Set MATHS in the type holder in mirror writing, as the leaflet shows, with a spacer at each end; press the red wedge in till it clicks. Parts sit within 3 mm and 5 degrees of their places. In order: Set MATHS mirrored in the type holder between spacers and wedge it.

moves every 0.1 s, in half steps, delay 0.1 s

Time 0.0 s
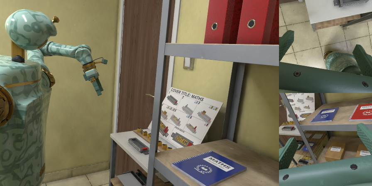C511 R507564332557506582582502443110e409581306 L453557537543590502510497400110e360507555

hold
R500496500 L500496500
R497486500e499488499 L499488501e499486499
R497474500e497474497 L497476500e496470498
R497464500e497460497 L497464500e497458500
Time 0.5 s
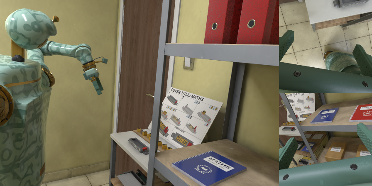C511 R507561332557506582582502443110e409579306 L453555537543590502510497400110e359504555

R497456500e497456497 L497456500e499454501
R500446500e499450496 L500448500e499452501
R500450500e499450496 L499450499e499454501
R500456500e497454497 L499454499e498458504
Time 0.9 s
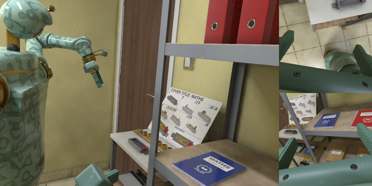C511 R507551332557506582582502443110e409569305 L453545537543590502510497400110e359495555

R499458499e497456497 L500458500e498458504
R499460499e496458498 L500460500e500460503
R500462500e496458498 L500462500e498460504
R500460500e499456499 L500458500e498460504
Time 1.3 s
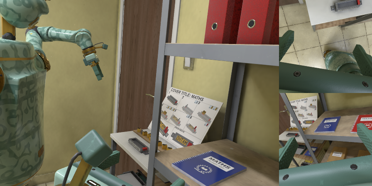C511 R507543332557506582582502443110e409560304 L453536537543590502510497400110e360486556

R500458500e499456499 L500458500e498458504
R500458500e497456497 L500456500e499458501
R500462500e497460497 L500464500e500462503
R500464500e497460500 L500464500e500464503
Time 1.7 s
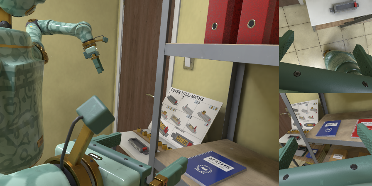C511 R507534332557506582582502443110e408551304 L453528537543590502510497400110e360478556

R500460500e497458500 L500460500e500460503
R499460501e497456500 L500460500e500458503
R500460500e497456500 L500462500e500458503
R500456500e499454499 L500456500e499456501
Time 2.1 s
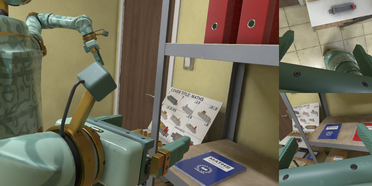C511 R507526332557506582582502443110e408542303 L453520537543590502510497400110e360469557

R500458500e499454499 L500456500e499458501
R500462500e497456500 L500460500e500460503
R500458500e499454499 L501458501e501456501
R500456500e497452497 L501458501e500456500
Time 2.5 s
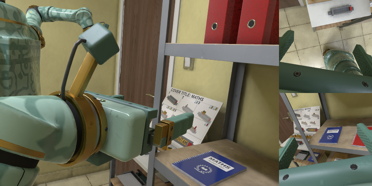C511 R507517332557506582582502443110e408533303 L453511537543590502510497400110e360460557

R500462500e497456497 L500462500e500458500
R500474500e497462500 L500472500e500464503
R500484500e499472501 L500482500e500472503
hold
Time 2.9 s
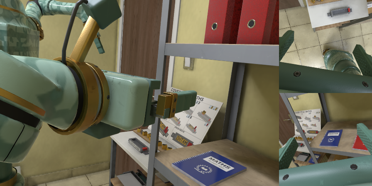C511 R507511332557506582582502443110e407524303 L453505537543590502510498400110e361452558

R500498500
hold
hold
hold
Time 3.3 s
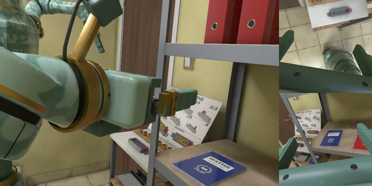C511 R507511332557506582582502443110e407524303 L453505537543590502510498400110e361452558

hold
B499504501
B498509503
B497516506
B496521508
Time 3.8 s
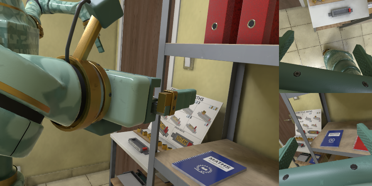C511 R507511336556506582582502443110e407524306 L451505540543590503511498401110e358452561

B495527509
B495532511
B494536512
B492540514
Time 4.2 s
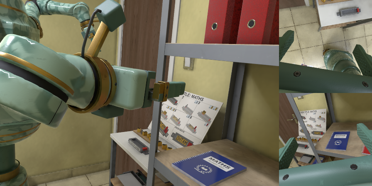C511 R506511352554506584584502446110e407524320 L444505555543590504514498401110e350452572

B491544515
B491546516
B491549517
B491550518
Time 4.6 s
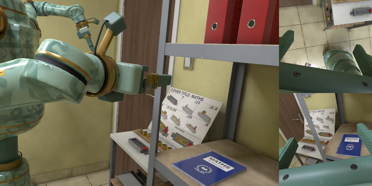C511 R503511377550506586586502450110e406524339 L431505576543590506518497402110e338452589

B490551518
B490550517
B491549517
B491548517
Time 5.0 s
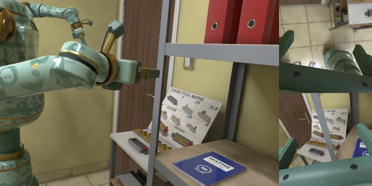C511 R499511403545506589589502454110e403524361 L417505599543590508523497403110e323452607

B491545516
B492543515
B493538513
B494535512
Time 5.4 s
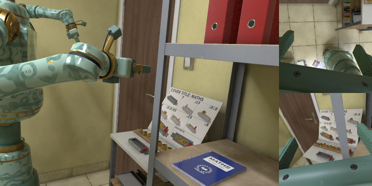C511 R494511426542507591591502458110e401524379 L404505617542590509527497404110e309452621

B495530510
B496524509
B496518507
B497512504
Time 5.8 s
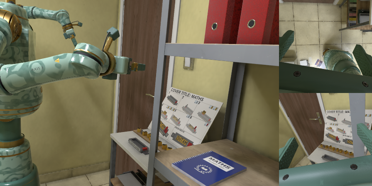C511 R491511439539507592592502461110e399524389 L396505628542590511530497405110e301452629

B499506502
B499504506
B497507519
B493512535
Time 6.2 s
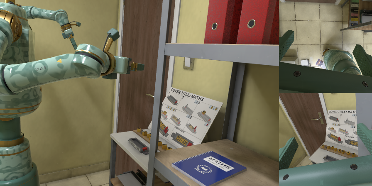C511 R491512444537506593593502463110e400524393 L392505631541590512532498405110e296452630

B490517551
B487521562
B485524569
B485525571
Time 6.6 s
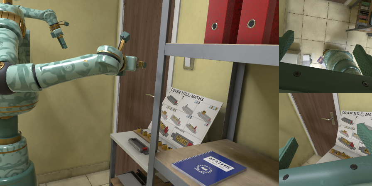C511 R492511475521506598598502479110e411524409 L363505643539590518547497412110e269452626

B486524569
B487521561
B489518551
B493512534
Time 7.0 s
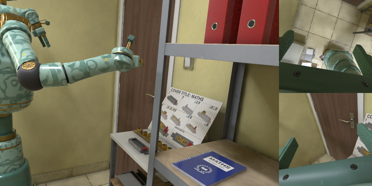C511 R487511508503507600600502497110e420524428 L330505650535590525562497422110e242452616

B497506517
hold
hold
hold
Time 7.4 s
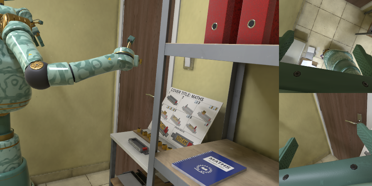C511 R487511513500506600600502500110e421524432 L325505650534590526565498424110e237452614

hold
hold
hold
hold
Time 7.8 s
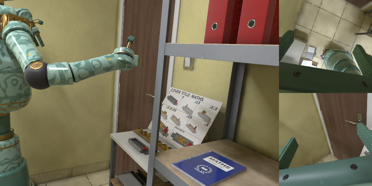C511 R486511513500506600600502500110e421524432 L325505650534590526565497424110e237452614

hold
R500494500501502499500
R503488503506504495500e499500499
R504480504512506492500e496498496
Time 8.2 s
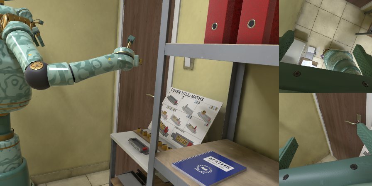C511 R487510513502505600600501498110e421524432 L325505650534590526565497424110e237452614

R510472505516510491500e495498494
R514460503520514487500e493500493
R517454504525518485500e490502493
R521448499527524486500e489500491
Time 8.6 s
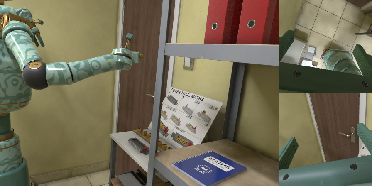C511 R490503514511490599599493488110e419524430 L325505650534590526565498424110e237452614

R526448493527528488500e486500488
R533450486527534491500e485500487
R541458479527540497500e484500488
R545468472524544502500e482500487
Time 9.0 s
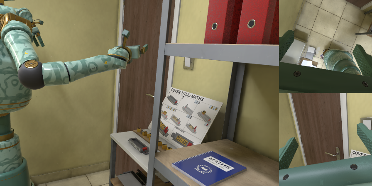C511 R496492511532471590593491464110e417523427 L325505650534590526565498424110e237452614

R548486467518548511500e481500485
R548508464509548519500e481498485
R547530462503548527500e481496485
R540556463493546534500
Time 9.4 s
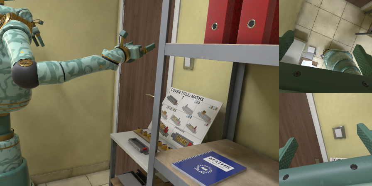C511 R507493504563470571576505435110e413523424 L325505650534590526565498424110e237452614

R525582469483540540500e481494485
R510600472475532547500e481494485
R490616480468524551500e484490485
R468624486461514552500e485488484
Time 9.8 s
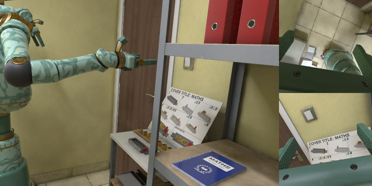C511 R509513498583504556555513417110e409521421 L325505650534590526565498424110e237452614

R448626488457506553500e486488485
R431622490455498552500e488486487
R420610492457490548500e489488488
R410600493457482545500e492486488
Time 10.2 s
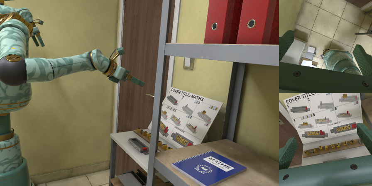C511 R496538496574548547551506414110e406520418 L325505650534590526565498424110e237452614

R408584492461478541500e493486490
R413566491466478537500e496484490
R420554490470478533500e498486491
R431540490475478526500e499488493
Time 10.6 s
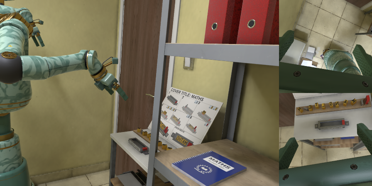C511 R478553495550576542563500423110e404518417 L325505650534590526565498424110e237452614

R447528492482482519500e499492496
R465516494490488512500e500494497
R480508496494494508500e501496499
hold
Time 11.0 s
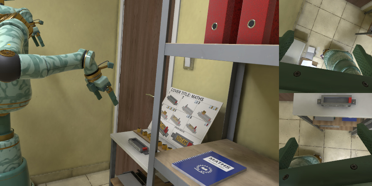C511 R469557493539584539570500429110e403517416 L325505650534590526565497424110e237452614

R500500500
hold
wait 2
B504499500
B509497500
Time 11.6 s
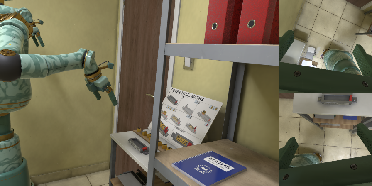C511 R469557493538584538571500429110e404517416 L325505650534590526565498424110e238452615

B514495499
B520493499
B525491499
B529489499
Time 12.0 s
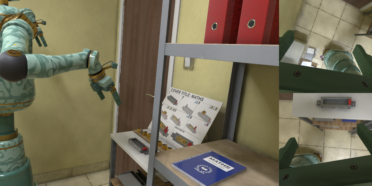C511 R476557496538584538570500429110e411517419 L332505653535590526564497424110e246452618

B532488498
B535487498
B537487498
B537487498
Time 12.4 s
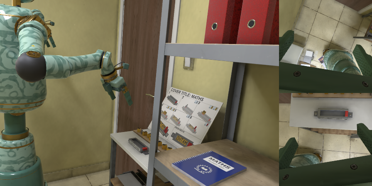C511 R489557501539584538570500429110e425517424 L346505658535590526564497423110e260452624

B536487498
B535487498
B532488498
B529489498
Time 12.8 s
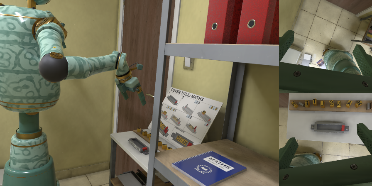C511 R504557506539584538570500428110e438517430 L362505664535590526564498423110e275452630

B526491498
B520493499
B515494499
B509496500
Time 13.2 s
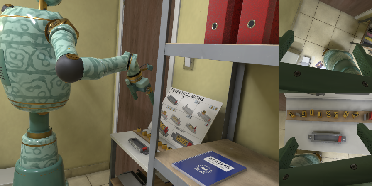C511 R514557509539584538569500428110e447517433 L372505668535590525563498423110e284452634

hold
hold
hold
hold
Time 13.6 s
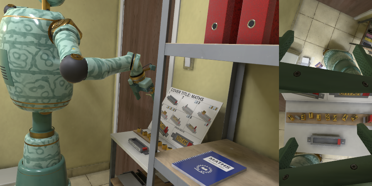C511 R515557509539584538569500428110e448517433 L373505668535590526563498423110e285452634

hold
hold
hold
hold
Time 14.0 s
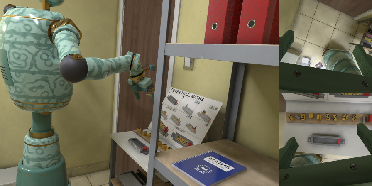C511 R515557509539584538569500428110e448517433 L374505668535590526563498423110e285452634

hold
R500500500
R500500500500500500460
R500500500500500500460
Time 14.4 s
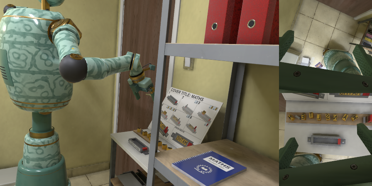C511 R515557509539584538569500428096e448517433 L373505668535590526563498423110e285452634

R500498500500500500460
R500498500500500500460
R500500500500500500472
hold
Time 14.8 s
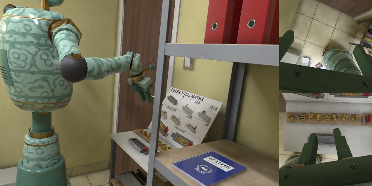C511 R515557510539584538569500428029e448516433 L373505668535590526563498423110e285452634

hold
hold
R500508508497514503486
R502518517494530505500
R503526527494544508500
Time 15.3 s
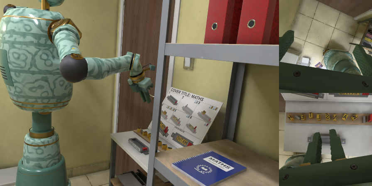C511 R515558511540585534564500423015e452515434 L373505668535590526563498423110e285452634

R503532533494550511500e585460533
R500530530495546510500e589446541
R501522521495540507500e573452538
R501520516497538508500e548496537
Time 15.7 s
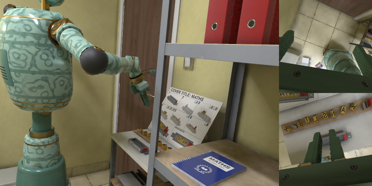C511 R515565517542589517537500407015e469505441 L374505669535590526563498423110e285452634

R501524518498542510500e525558545
R499532528498550513500e517592560
R500534538499556514500
R500534544501556513500
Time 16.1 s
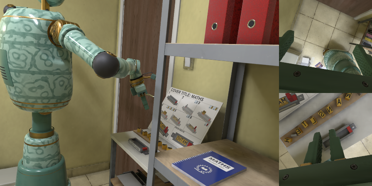C511 R515570522538592502504500400015e473520454 L373505668535590526563498423110e285452634

R497534544501556513500
R496534539502558511500
R496534539505558512500
R497532541507558513500
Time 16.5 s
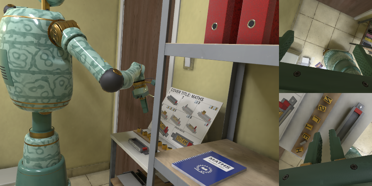C511 R515578531527596490464500407015e476532470 L373505668535590526563498423110e285452634

R498528542508558512500e506530565
R498524545509558510500e503526562
R498522548511558509500
R497520549511558509500
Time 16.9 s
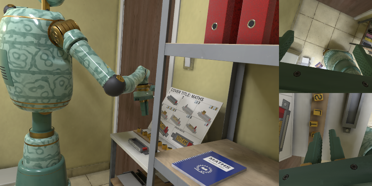C511 R514584540513598487429500430015e477537483 L373505669535590526563498423110e285452634

R497520549511558506500
R498522551513558505500
R499526547514556503500
R500534541514558503500
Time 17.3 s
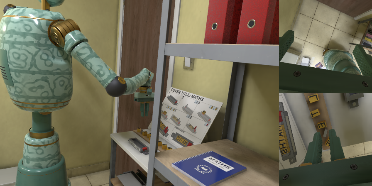C511 R514588551503600492406500465015e477539492 L373505668535590526563498423110e285452634

R500538530513550502500
R501542516511536500500e478522512
R500532506507520499500e481516503
hold
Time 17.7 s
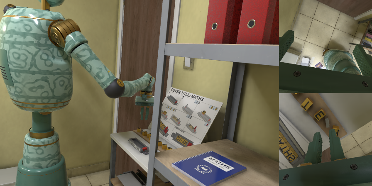C511 R514597556499600499400499496015e473543496 L373505669535590526563498423110e285452634

R501502499501502499500
hold
hold
R497512500
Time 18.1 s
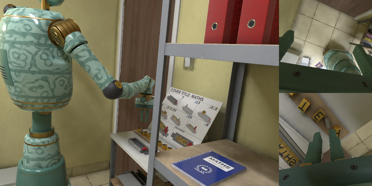C511 R514598556500600500400500498015e473543496 L373505668535590526563497423110e285452634

R494534503
R493552504
R494560503
R496552501500500500500
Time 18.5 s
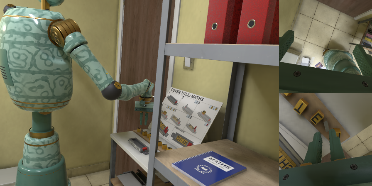C511 R513606557500600500400500498015e471545498 L373505668535590526563497423110e285452634

R497540500
R500522500
hold
hold
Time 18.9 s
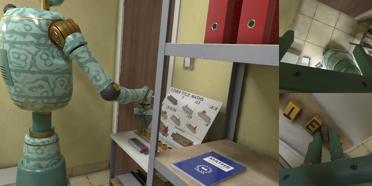C511 R513613557500600500400500498015e470546499 L373505668535590526563498423110e285452634

hold
R500498500500500500485
hold
R497500500
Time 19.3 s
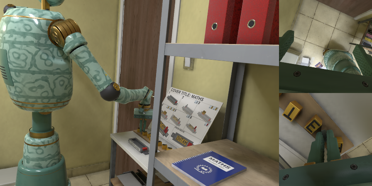C511 R513613557500600500400500498007e470546499 L373505668535590526563498423110e285452634

hold
hold
hold
R500482500
R501466501500502500500
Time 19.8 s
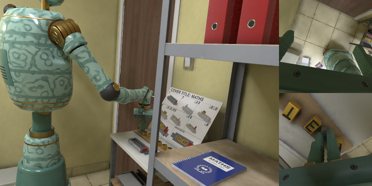C511 R512613557500600500400500498007e470546499 L373505668535590526563497423110e285452634

R501456499503508500500
R496456493503516500500
R490464474506530500500
R485478454506542500500
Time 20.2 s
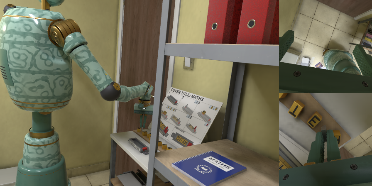C511 R512604556501600502400500507007e470545493 L373505669535590526563497423110e285452634

R483488443507548499500
R480494440509552498500
R481496441509552498500e468506429
R481498441507552496500
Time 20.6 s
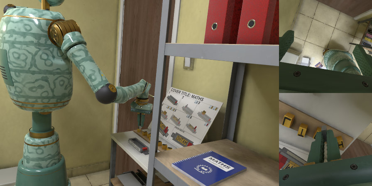C511 R509602545503600507409500541007e465546478 L373505668535590525563497423110e285452634

R483502443507552496500
R484504444506552495500
R485506446506550495500
R485508446505548493500
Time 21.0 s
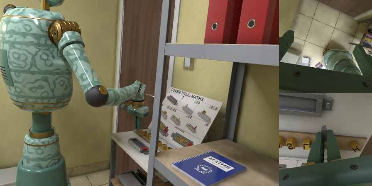C511 R505602533510599510430500572007e458546466 L373505668535590526563497423110e285452634

R488516457505540493500
R491520470503528494500
R496514484501514499500
R499506496
